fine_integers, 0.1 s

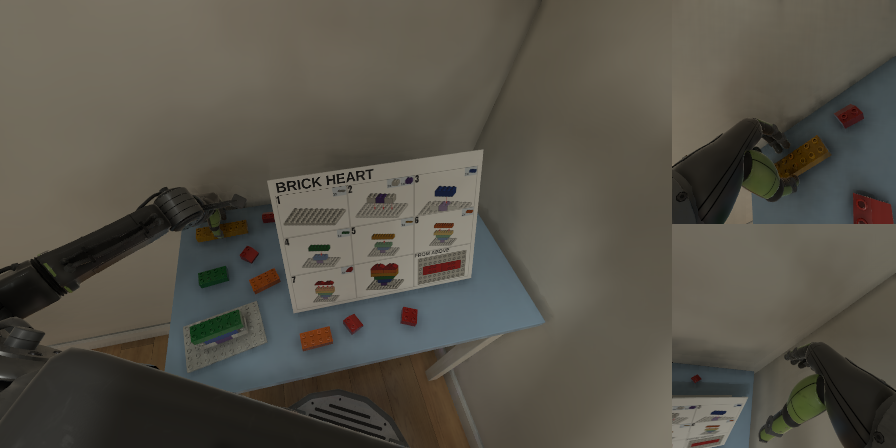R 585 -109 549, -1 0 -100, 100 0 -1, 96, tips 15 -12 123, 21 106 124, 4 106 125, -13 107 122, -28 104 102. L 458 420 32, 0 0 -100, -88 -47 0, 41, tips 15 -20 124, 24 -76 125, 6 -77 125, -10 -40 65, -21 -39 59. Base. Camera 95 20 651, 58 15 -80, 25 -97 0
58522,-10906,54947,-22197,-22205,91,9600,1495,-1196,12309,2112,10564,12424,395,10618,12530,-1255,10668,12163,-2814,10436,10223,45822,42015,3242,-26891,16215,-13,4118,1521,-2038,12433,2352,-7618,12520,638,-7695,12486,-966,-4015,6528,-2120,-3929,5893,0,0,0

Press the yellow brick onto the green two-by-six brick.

58533,-10893,54943,-22197,-22203,103,9600,1493,-1192,12310,2112,10562,12425,394,10616,12531,-1256,10666,12163,-2814,10435,10224,45808,41979,1982,-26892,16205,-35,3548,1522,-2255,12416,2391,-7486,12560,638,-7482,12499,-967,-4015,6521,-2095,-3929,5959,-2,-7,-3
